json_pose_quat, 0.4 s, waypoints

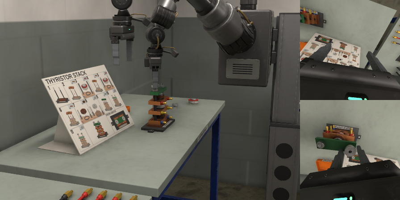R 416 47 194, 0 0 -100, -34 94 0, 41. L 449 311 328, 0 0 -100, 0 100 0, 110. Base. Camera -77 1574 487, 31 -92 -22, -95 -32 0
{"right": {"position": [0.416, 0.047, 0.194], "rotation": [0.001, -0.173, 0.985, -0.001], "gripper": 0.041}, "left": {"position": [0.449, 0.311, 0.328], "rotation": [0.000, 0.000, -1.000, 0.000], "gripper": 0.110}, "base": [0.000, 0.000, 0.000]}

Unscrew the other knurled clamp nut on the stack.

{"right": {"position": [0.415, 0.047, 0.192], "rotation": [0.000, 0.073, 0.997, -0.001]}}
